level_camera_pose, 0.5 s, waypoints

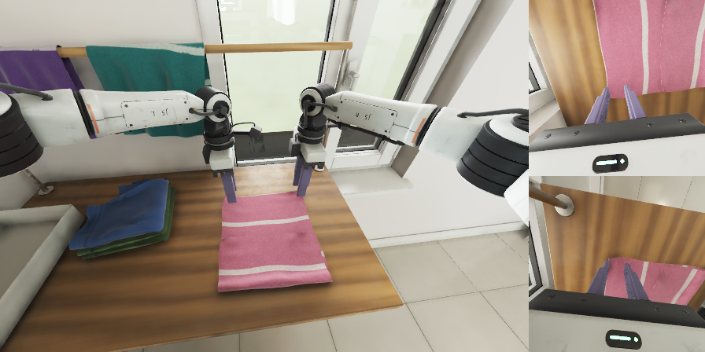R 104 423 420, -4 100 -3, 12 -3 -99, 35. L -94 423 395, 5 100 -2, 12 -3 -99, 35. Base. Head 0 42. Camera 467, 0 67 74, 100 0 0
R526606355496600497512497401035 L477606349505600498512497401035 B500500500 E500500

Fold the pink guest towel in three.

R526607356495600499512499401035 L476607350505600499512499401035 E499500
